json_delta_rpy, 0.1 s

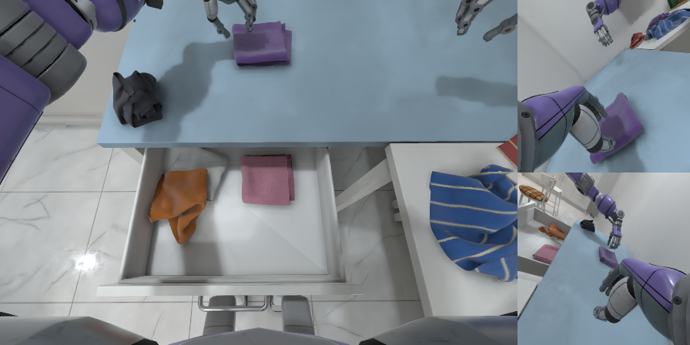R 524 -384 987, 2 6 -100, 34 94 7, 30, tips 15 24 124, 21 70 126, 4 69 125, -13 70 122. L 664 51 887, 12 -26 -96, -10 96 -28, 41, tips 15 -19 124, 21 -74 125, 4 -75 125, -13 -75 122. Base. Head 0 69. Camera 153 0 1251, 36 0 -93, 0 -100 0

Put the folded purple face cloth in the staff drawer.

{"left": {"position": {"x": 1.8, "y": -0.8, "z": -1.9}, "rotation": {"roll": -0.1, "pitch": 0.1, "yaw": 0.1}, "grip": 0.43}}
